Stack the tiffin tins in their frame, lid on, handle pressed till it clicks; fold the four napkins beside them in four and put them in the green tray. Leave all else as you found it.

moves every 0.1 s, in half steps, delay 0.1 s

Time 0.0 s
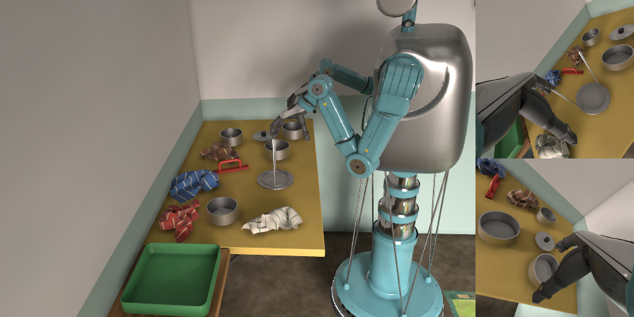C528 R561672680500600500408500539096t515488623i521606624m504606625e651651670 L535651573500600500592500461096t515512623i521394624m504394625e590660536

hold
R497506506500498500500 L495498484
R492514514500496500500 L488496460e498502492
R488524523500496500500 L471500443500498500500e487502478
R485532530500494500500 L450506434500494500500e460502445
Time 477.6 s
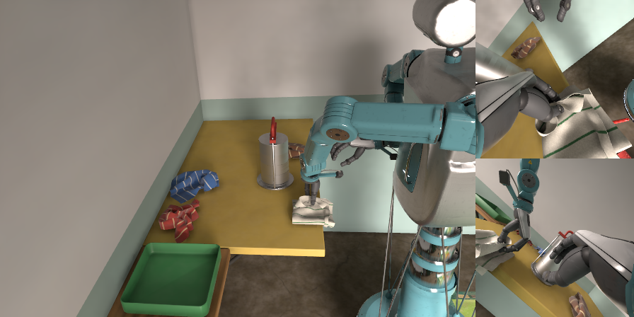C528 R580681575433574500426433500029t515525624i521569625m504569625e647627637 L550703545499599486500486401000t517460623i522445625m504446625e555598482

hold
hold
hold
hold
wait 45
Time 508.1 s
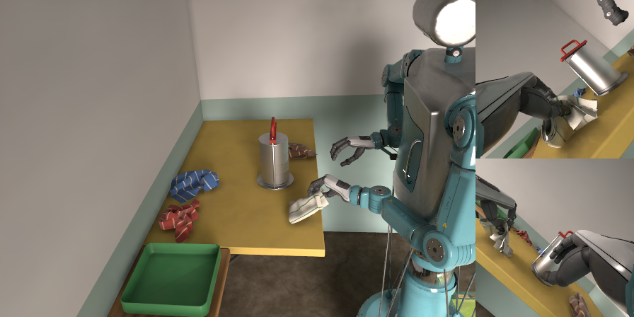C528 R580681575433574500426433500029t515525624i521569625m504569625e647627637 L548688536434565538556576468000t515464626i521450626m504448627e615670440

L459450489492498486500e456492500
L457452486492496486500e452490501
L457454482492496486500
L458452472496494489500
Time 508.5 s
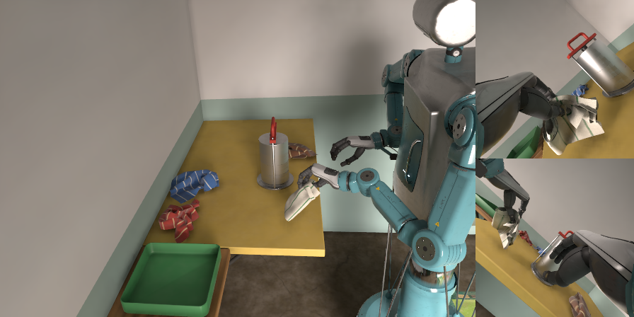C528 R580681575433574500426433500029t515525624i521569625m504569625e647627637 L540678534440573533564568465000t515464626i521450626m504448627e607668440

L455454459497494490500
L456458449497492490500
L458462441496492493500
L461466435497492495500e469478460
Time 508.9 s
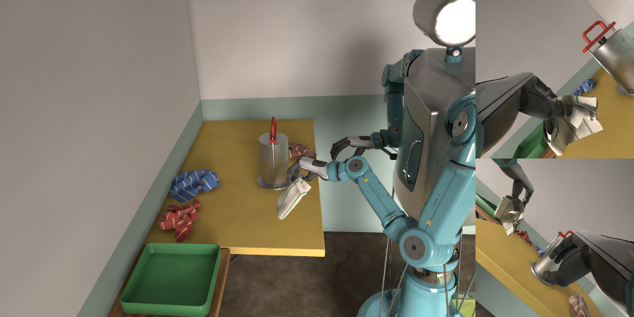C528 R580681575433574500426433500029t515525624i521569625m504569625e647627637 L530668526445579527571562466000t515464626i521450626m504448627e598665437

L462470432497490495500e472478456
L464472431497490495500
L464472431497490495500
L465470433498488497500
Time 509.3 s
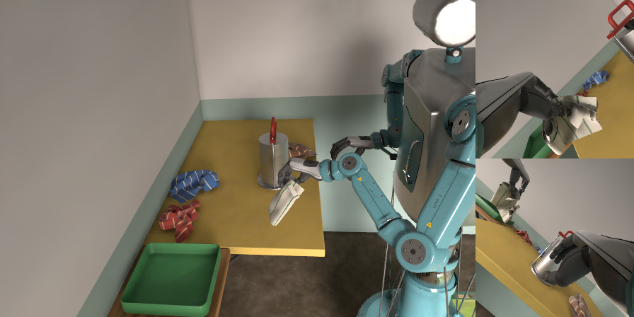C528 R580681575433574500426433500029t515525624i521569625m504569625e647627637 L522662511446582522575558469000t515464626i521450626m504448627e592660428

L467470432498488497500
L467470432498486497500
L467468432500486496500e486472464
L468470430501484497500e488472463
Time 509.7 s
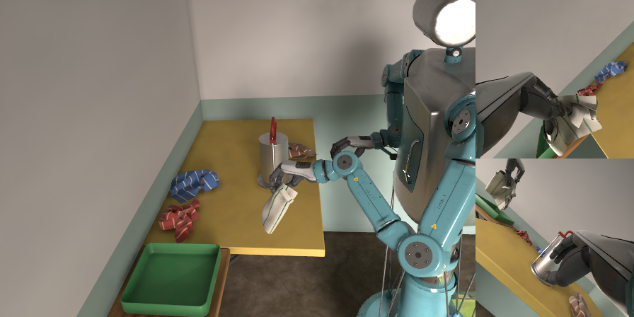C528 R580681575433574500426433500029t515525624i521569625m504569625e647627637 L515655496447583516579555475000t515464626i521450626m504448627e589656420

L469472432499484498500
L476478444499486498500
L484482461499490498500
L492490479
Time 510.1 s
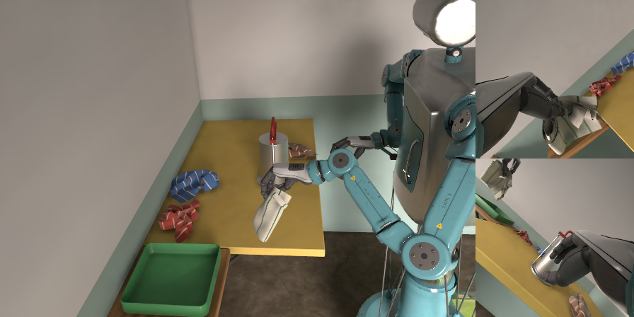C528 R580681575433574500426433500029t515525624i521569625m504569625e647627637 L508649482447584510583554484000t515464626i521450626m504448627e587650414

hold
hold
hold
hold
B501501496
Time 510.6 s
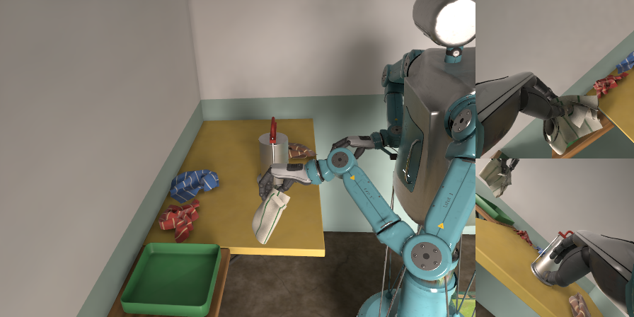C528 R580681575433574500426433500029t515525624i521569625m504569625e647627637 L507648480448585509583553485000t515464626i521450626m504448627e587649413

B505506483
B509514466
B514520452
B517524442
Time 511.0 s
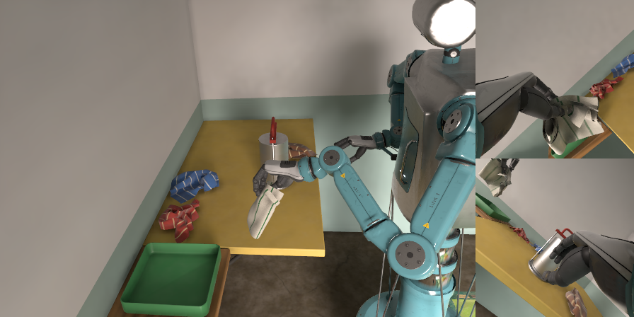C528 R581681577433574504426433505029t515525624i521569625m504569625e652627635 L503648486448585513582553479000t515464626i521450626m504448627e579649413

B518526437
B518525437
B516522444
B513518455
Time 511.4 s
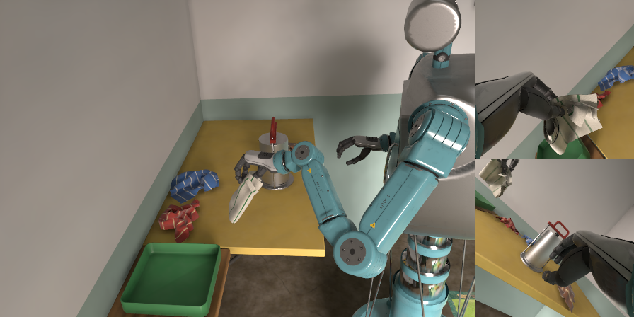C528 R586681578435574517428433519029t515525624i521569625m504569625e666627622 L491648504452585522577553464000t515464626i521450626m504448627e553649418

B509512470
B504505487
hold
hold
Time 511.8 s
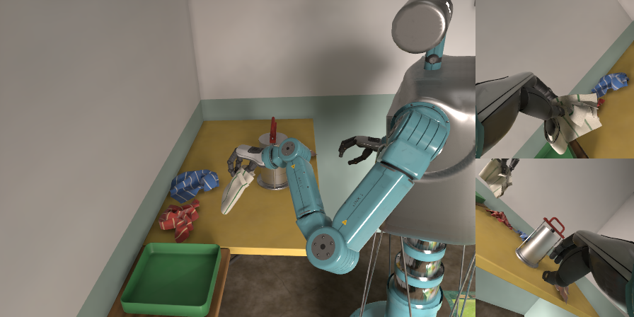C528 R587681579437574522430433525029t515525624i521569625m504569625e672627614 L487648512454585526574553458000t515464626i521450626m504448627e539649423

hold
hold
hold
hold
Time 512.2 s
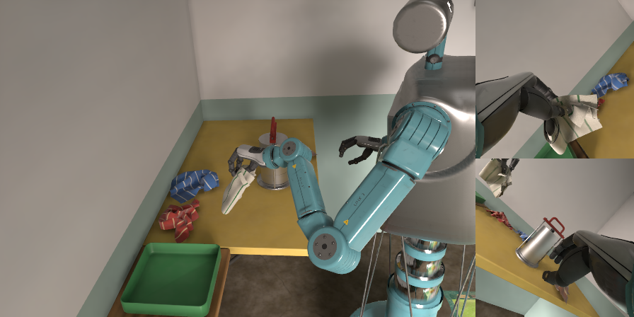C528 R587681579437574522430433525029t515525624i521569625m504569625e672627615 L488648512454585526574553458000t515464626i521450626m504448627e540649423

hold
hold
hold
hold
